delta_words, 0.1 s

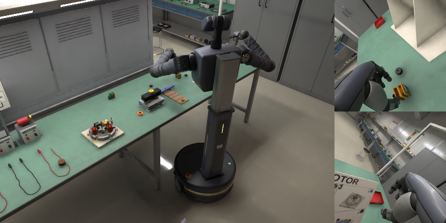R 592 895 2254, 6 89 45, -15 -44 89, 22, tips 15 21 124, 15 73 126, 6 43 74, -10 41 66, -21 39 59. L 114 1131 2185, 0 100 0, -74 0 -67, 26, tips 15 -19 124, 15 -75 125, 6 -43 74, -10 -40 66, -22 -39 59. Base. Camera 1997, 0 59 81, 100 -1 0

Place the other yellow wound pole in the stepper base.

R right 0 close 1t500499500i500500500m500500500r500500500l500500499 L down 24 tipaway 0 open 1t500500500m500500500r500500500l501500499 B500500500
